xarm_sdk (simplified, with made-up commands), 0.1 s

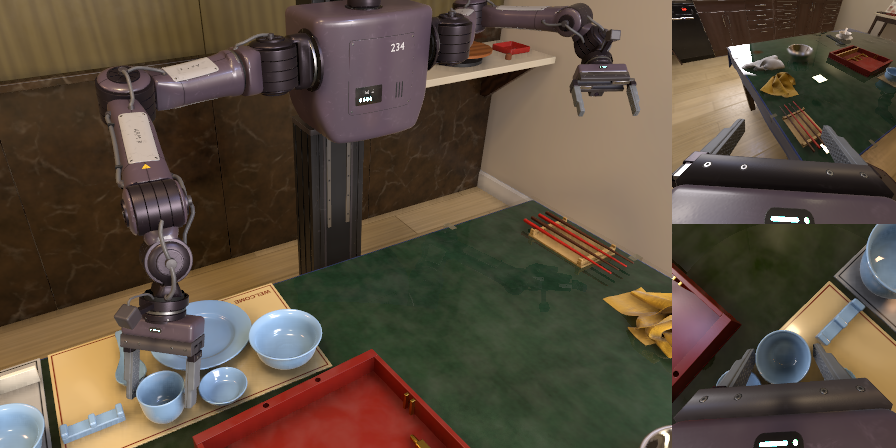R 488 -606 42, 32 -26 -91, -64 -77 -1, 82. L 350 479 251, 74 -45 -50, -54 -84 -4, 110. Base. Camera 1118 -652 695, -75 41 -53, 48 88 0
right.set_servo_cartesian([488.4, -606.3, 42.5, -179.6, -24.3, -39.9])
right.set_gripper_position(635)
left.set_servo_cartesian([350.1, 479.4, 250.7, -175.9, -60.0, -36.4])
left.set_gripper_position(850)
base.move(0.0, 0.0, 0.0)

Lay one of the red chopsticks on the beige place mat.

right.set_servo_cartesian([488.0, -604.7, 42.6, -179.6, -24.3, -39.9])
left.set_servo_cartesian([350.2, 479.2, 250.8, -175.8, -60.0, -36.5])
base.move(-0.1, -0.2, 0.0)
